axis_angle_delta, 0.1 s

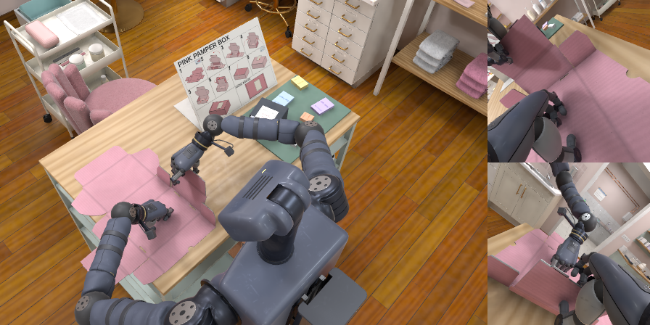R 526 -130 949, 4 27 -96, 2 96 27, 30, tips 17 14 108, 16 75 108, 6 43 74, -10 42 61, -22 40 59. L 508 5 837, 1 1 -100, -2 100 1, 22, tips 16 -20 105, 17 -71 105, 6 -44 73, -10 -41 64, -22 -39 59. Base. Camera -181 371 2233, 39 -44 -81, -72 -69 3

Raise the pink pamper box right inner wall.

right position: 0.1 1.8 -1.7; rotation: -0.64 0.74 0.20 2.5; gripper: 1.3; thumb: -0.1 0.5 -0.2; index: 0.0 0.0 0.0; middle: 0.0 0.0 0.0; ring: -0.1 -0.2 0.6; little: 0.1 -0.2 0.1
left position: -0.1 0.1 -1.9; rotation: -0.43 0.86 -0.29 1.2; gripper: 2.5; thumb: 0.1 0.1 0.1; index: -0.1 -0.3 0.2; middle: 0.0 0.0 -0.1; ring: 0.0 0.0 -0.1; little: 0.0 0.0 0.0
base: 0.0 0.0 0.1
